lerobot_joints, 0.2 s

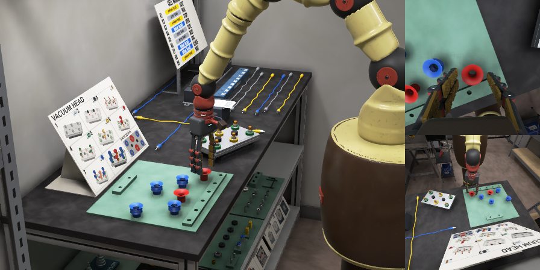R joints 30 36 38 78 0 28 10, 546 -292 65, 0 0 -100, -64 -77 0, 62. Torso joints 414. Camera 510 1630 1006, 2 -92 -40, -100 -2 -1
{"j1.pos": 29.7, "j2.pos": 35.7, "j3.pos": 37.9, "j4.pos": 78.3, "j5.pos": 0.2, "j6.pos": 28.1, "j7.pos": 10.0, "grip.pos": 47, "t1.pos": 413.6}

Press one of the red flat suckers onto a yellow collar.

{"j1.pos": 29.6, "j2.pos": 36.5, "j3.pos": 38.2, "j4.pos": 77.8, "j5.pos": 0.3, "j6.pos": 27.4, "j7.pos": 10.0, "grip.pos": 47, "t1.pos": 413.6}
